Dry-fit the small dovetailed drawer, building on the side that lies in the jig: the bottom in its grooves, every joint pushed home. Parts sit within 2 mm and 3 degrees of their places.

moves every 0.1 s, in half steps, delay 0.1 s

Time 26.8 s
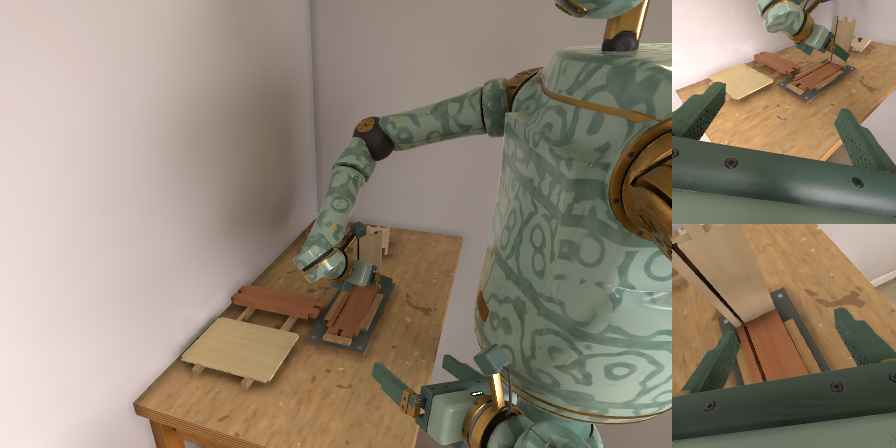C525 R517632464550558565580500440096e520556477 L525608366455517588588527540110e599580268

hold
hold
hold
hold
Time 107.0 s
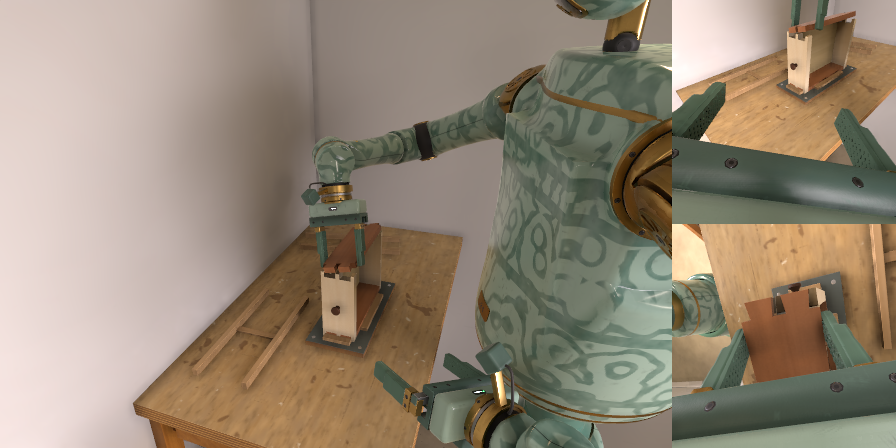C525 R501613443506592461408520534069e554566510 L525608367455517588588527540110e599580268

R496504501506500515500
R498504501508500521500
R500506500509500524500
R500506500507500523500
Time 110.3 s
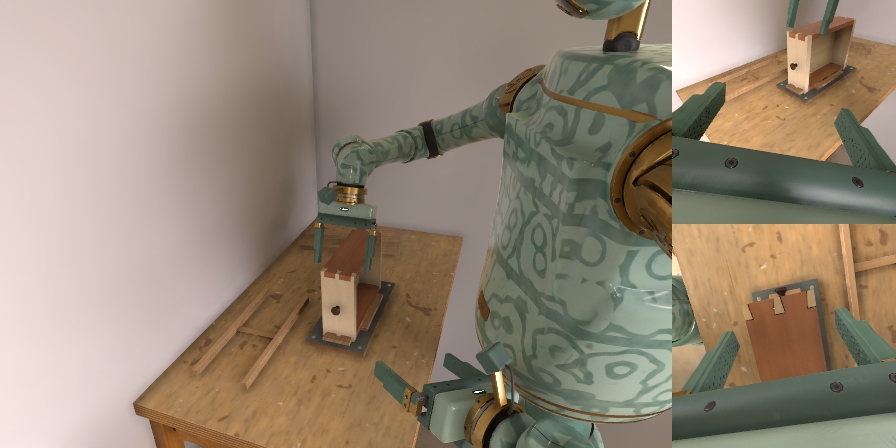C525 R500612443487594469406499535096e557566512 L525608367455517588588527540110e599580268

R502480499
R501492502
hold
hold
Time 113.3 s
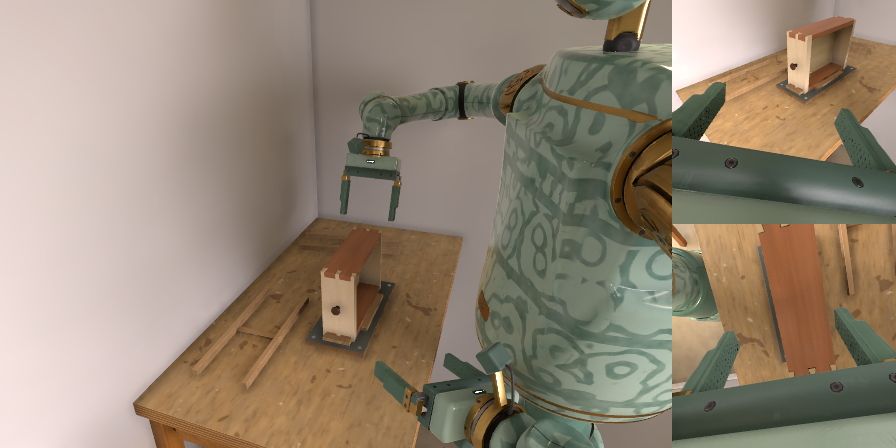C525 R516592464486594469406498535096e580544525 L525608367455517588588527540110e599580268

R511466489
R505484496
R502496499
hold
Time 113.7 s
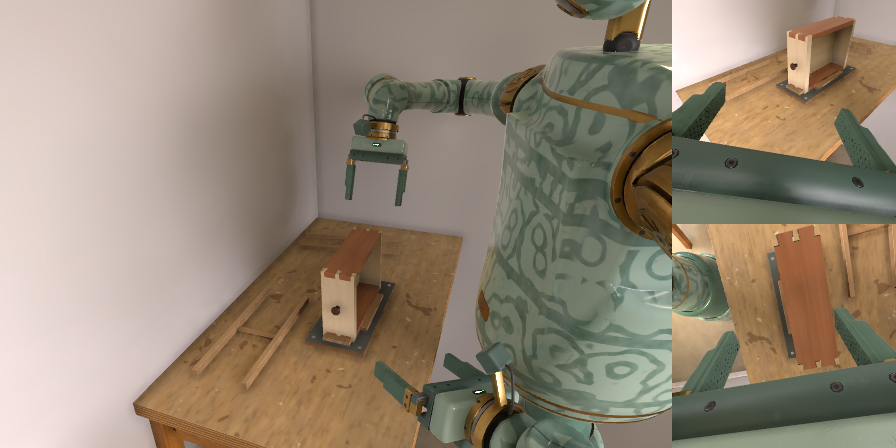C525 R517586462486594469406498535096e580543525 L525608367455517588588527540110e599580268

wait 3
R500500500502500499500
hold
R500498500500500500500
hold
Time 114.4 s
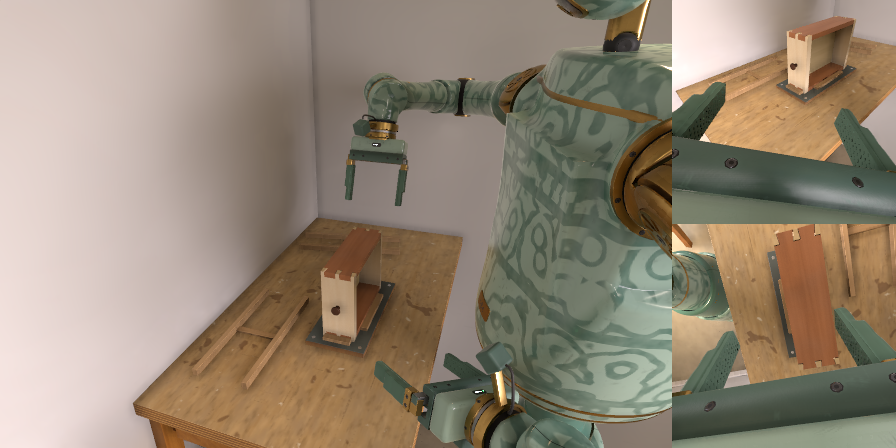C525 R517586462487594469406498535096e579543525 L525608367455517588588527540110e599580268

R500500500
hold
hold
hold
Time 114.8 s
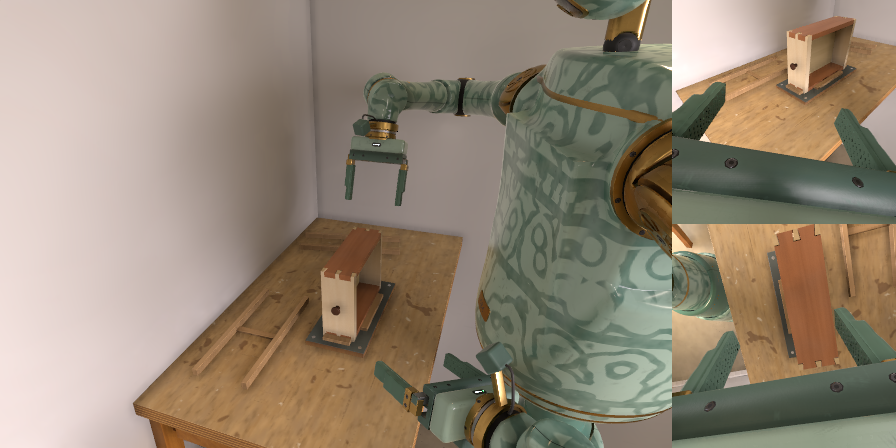C525 R517586462487594469406498535096e579543525 L525608367455517588588527540110e599580268

hold
hold
hold
hold
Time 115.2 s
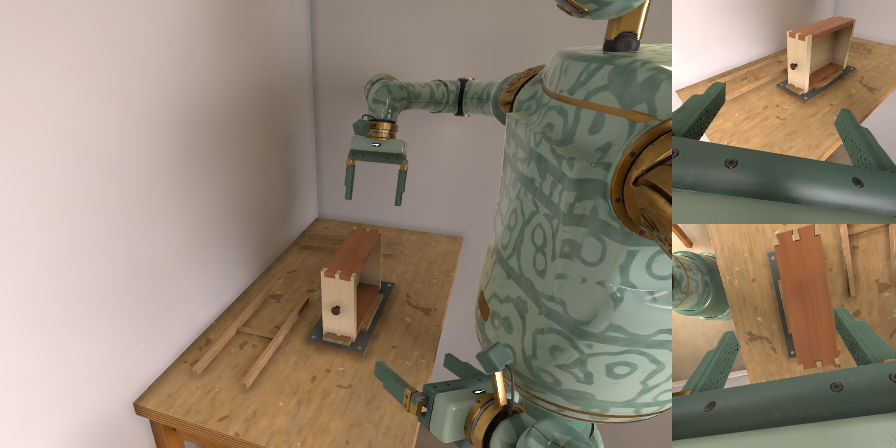C525 R517586462487594469406498535096e579543525 L525608367455517588588527540110e599580268

done
